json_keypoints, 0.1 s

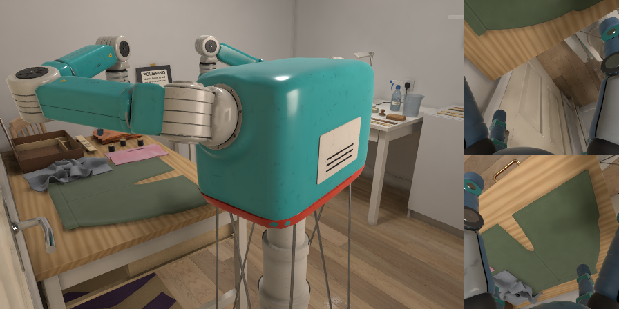R 451 -178 1104, 0 0 -100, 0 100 0, 126, tips 0 -73 123, 93 0 111, 0 72 123, -93 0 111. L 456 164 1115, 0 0 -100, 1 -100 0, 126, tips 0 73 123, 96 0 108, 0 -73 123, -96 0 108. Base. Camera -421 668 1383, 63 -69 -35, -74 -67 -2
{"right": {"points": [451.2, -177.8, 1224.1, 451.1, -250.7, 1104.0, 451.1, -104.6, 1104.1], "thumb": [0.0, -72.9, 123.1], "index": [93.5, 0.0, 110.7], "middle": [0.0, 72.5, 123.2], "ring": [-93.1, 0.0, 111.3]}, "left": {"points": [455.8, 163.9, 1235.3, 456.2, 91.2, 1115.0, 455.0, 237.3, 1115.6], "thumb": [0.0, 72.8, 123.1], "index": [96.0, 0.0, 108.5], "middle": [0.0, -72.8, 123.1], "ring": [-96.0, 0.0, 108.5]}, "base": [0.0, 0.0, 0.000]}

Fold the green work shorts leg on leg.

{"right": {"points": [451.3, -177.8, 1224.0, 451.1, -250.8, 1103.9, 451.1, -104.7, 1104.0], "thumb": [0.0, -72.5, 123.2], "index": [96.0, 0.0, 108.2], "middle": [0.0, 72.3, 123.3], "ring": [-96.1, 0.0, 108.2]}, "left": {"points": [455.8, 163.9, 1235.2, 456.2, 91.2, 1115.0, 455.0, 237.3, 1115.5], "thumb": [0.0, 72.7, 123.1], "index": [96.1, 0.0, 108.4], "ring": [-96.0, 0.0, 108.4]}, "base": [-0.1, 0.0, 0.000]}
